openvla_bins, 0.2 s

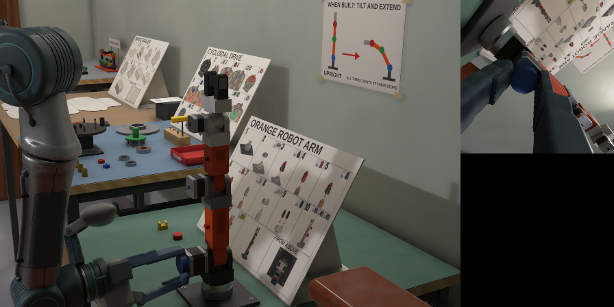R -95 185 1064, 87 -19 45, -29 -94 16, 32. Base. Camera 567, 0 -96 -27

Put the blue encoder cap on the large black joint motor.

128 128 128 128 127 128 127 128 128 128
